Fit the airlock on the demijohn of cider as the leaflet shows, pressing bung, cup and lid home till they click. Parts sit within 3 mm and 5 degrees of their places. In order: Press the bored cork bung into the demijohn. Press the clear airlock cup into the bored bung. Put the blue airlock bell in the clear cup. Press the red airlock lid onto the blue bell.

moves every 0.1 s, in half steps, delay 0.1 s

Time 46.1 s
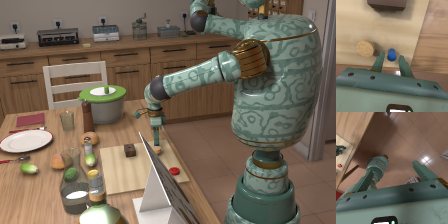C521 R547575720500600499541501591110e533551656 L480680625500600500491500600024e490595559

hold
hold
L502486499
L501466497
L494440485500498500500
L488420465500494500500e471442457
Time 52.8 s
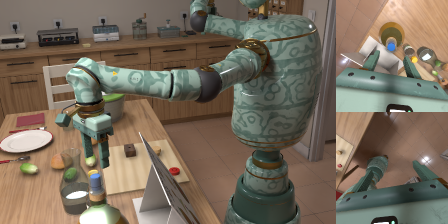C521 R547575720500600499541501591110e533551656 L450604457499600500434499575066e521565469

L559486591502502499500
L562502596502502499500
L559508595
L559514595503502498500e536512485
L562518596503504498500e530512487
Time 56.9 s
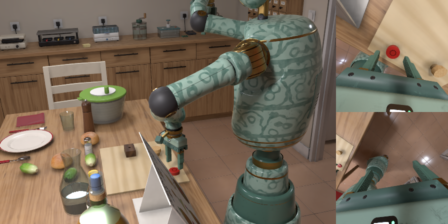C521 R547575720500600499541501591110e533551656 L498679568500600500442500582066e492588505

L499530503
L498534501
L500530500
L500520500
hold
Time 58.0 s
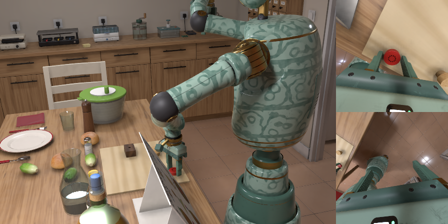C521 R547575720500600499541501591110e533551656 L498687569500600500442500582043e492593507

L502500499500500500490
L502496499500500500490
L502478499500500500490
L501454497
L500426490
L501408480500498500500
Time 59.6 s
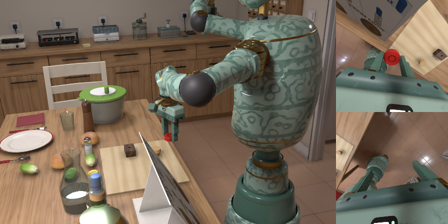C521 R547575720500600499541501591110e533551656 L494632539499600501439499579043e520568469

L470434416
L465436413499496498500
L461438410
L458444410
L456448409497498499500e522504493
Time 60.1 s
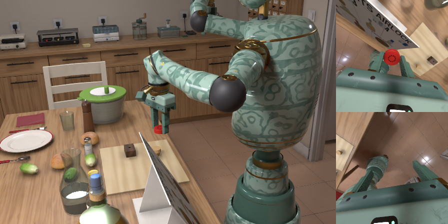C521 R547575720500600499541501591110e533551656 L485616517500600501438499578043e535569463

L453452406e512504497
L451456405498496501500e506502498
L448462405e497496499
L448466405e488494503
L445472404497498499500e480494506
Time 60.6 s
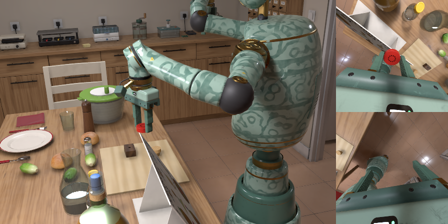C521 R547575720500600499541501591110e533551656 L473604494500600502436499577043e535569463

L444478403e472492509
L441484402497496499500e467490512
L441492402e462488516
L443502401
L444514403497498502500
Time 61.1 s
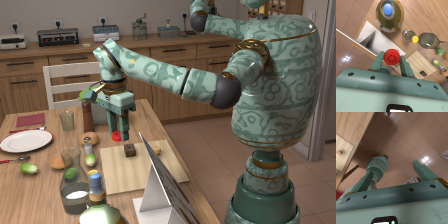C521 R547575720500600499541501591110e533551656 L458600469501600502435499576043e526566467

L447526408
L457540423497498502500
L471548443
L485544467
L494532485
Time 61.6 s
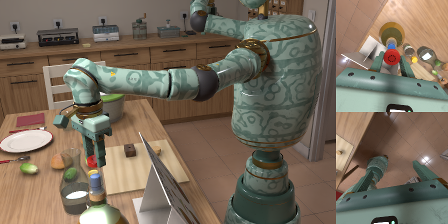C521 R547575720500600499541501591110e533551656 L447609450500600501434499575043e514564473

L501516494
hold
hold
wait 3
L498498501
hold
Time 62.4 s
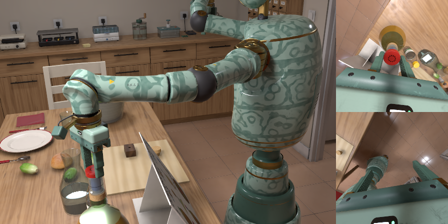C521 R547575720500600499541501591110e533551656 L446612449500600501434499575043e515565473

L499498503
hold
hold
L502502499
L502506499
L502508499
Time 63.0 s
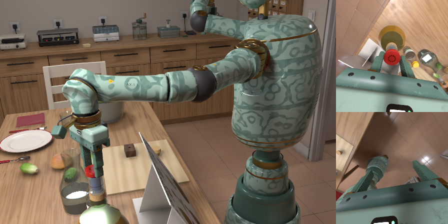C521 R547575720500600499541501591110e533551656 L446613450500600501434499575043e515565473

L503506501
L503506501
L502508499
hold
L500508500
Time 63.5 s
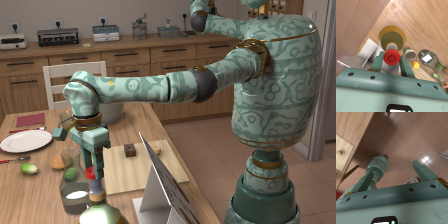C521 R547575720500600499541501591110e533552656 L446614450500600500434500575043e515565473

hold
hold
L502504499
L502512499
L500516500
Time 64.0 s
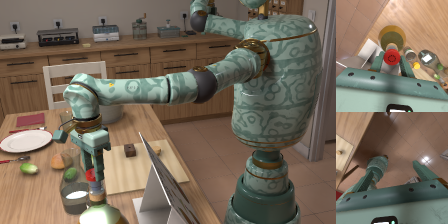C521 R547575720500600499541501591110e533551656 L446616450500600501434499575043e515566473

L499518498
hold
hold
hold
L499516498501500497509
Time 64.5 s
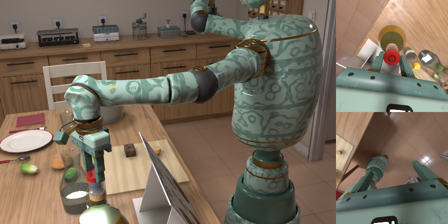C521 R548576720500600499541501591110e533552656 L446616450499600500434499575043e515566473

hold
L499512498502500499509
hold
hold
L500496500498500501500
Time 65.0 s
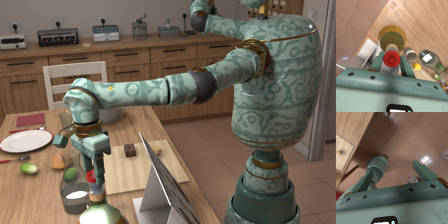C521 R547575720500600499541501591110e533551656 L446618450500600501434499575044e514566473

L500490500
L500488500
hold
hold
hold
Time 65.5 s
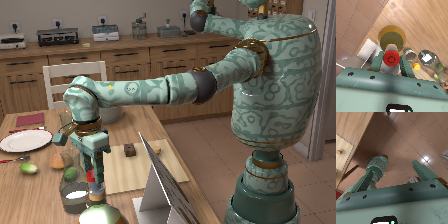C521 R547575720500600499541501591110e533551656 L446617449500600501434499575044e515566473

L503496501500500500531
hold
hold
hold
L500498500
L500482500
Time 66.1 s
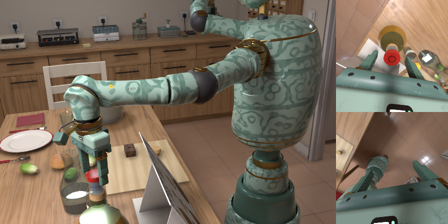C521 R547575720500600499541501591110e533551656 L446616450500600501434499575075e515566473

L504464502
L518452517
L536452531
L553468546
L561486555
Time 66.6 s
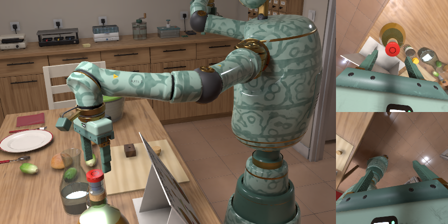C521 R547575720500600499541501591110e533551656 L451607454499600500434499575075e523566468

Re502500499 L555496550e555520475
L539500536
L521502520
hold
hold
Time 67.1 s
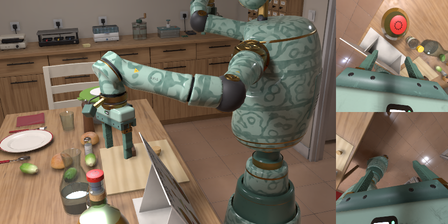C521 R547575720500600499541501591110e533551656 L461606463499600500434500575075e532568464

hold
hold
hold
hold
hold
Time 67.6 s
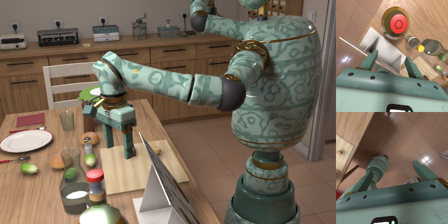C521 R547575720500600499541501591110e533551656 L461606463500600500434500575075e532568464

hold
hold
hold
hold
hold
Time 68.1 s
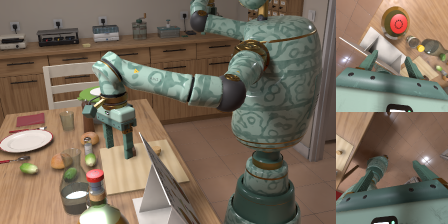C521 R547575720500600499541501591110e533551656 L461606463500600500434500575075e532568464

done
